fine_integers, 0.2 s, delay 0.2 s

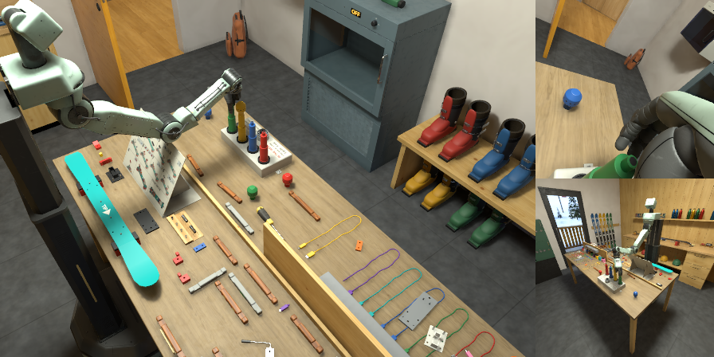R 780 179 1027, 0 0 -100, 55 84 0, 44, tips 19 24 148, 31 87 150, 8 87 150, -13 50 74. Base. Camera -78 -1358 2298, 40 58 -71, 82 -57 0
77969,17853,102741,8926,30102,-1,4363,1936,2414,14846,3097,8707,14961,800,8668,14977,-1341,5008,7380,0,0,0

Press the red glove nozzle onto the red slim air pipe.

77949,17789,103364,8930,30104,-7,4195,1945,2516,14846,3100,8657,14960,800,8742,14975,-1337,4825,7924,-7,0,-2
